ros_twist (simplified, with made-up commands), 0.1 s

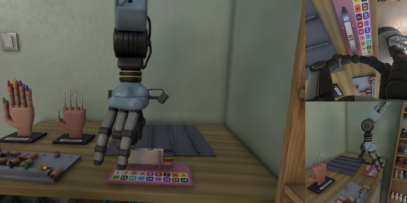R 347 -423 73, -5 3 -100, -87 48 6, 18, tips 0 -23 157, 30 103 172, 0 18 159, -30 102 173. Base. Camera -134 -397 284, 97 -18 -18, -18 -98 0

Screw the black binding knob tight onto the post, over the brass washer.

twist: {linear: {x: 0.010, y: 0.000, z: -0.002}, angular: {x: 0.00, y: -0.02, z: -1.98}}
gripper: {position: 0.003}
thumb: {thumb_x: 0.000, thumb_y: 0.000, thumb_z: 0.000}
index: {index_x: 0.000, index_y: -0.016, index_z: 0.007}
middle: {middle_x: 0.000, middle_y: 0.000, middle_z: 0.000}
ring: {ring_x: 0.000, ring_y: -0.021, ring_z: 0.009}
cmd_vel: {linear: {x: 0.000, y: 0.000}, angular: {z: 0.00}}
